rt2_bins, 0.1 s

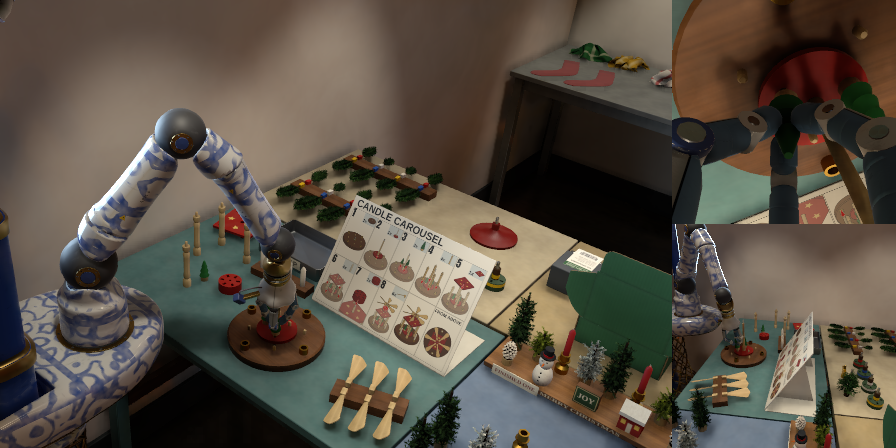R 400 -212 829, 16 11 -98, 81 56 19, 10, tips 0 -10 145, 12 7 146, -12 7 146. Base. Camera -660 -1124 1937, 70 50 -51, 62 -78 9

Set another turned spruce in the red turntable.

0 128 128 127 128 128 128 255 128 128 128 128 128 128 128 128 128 128 128 128
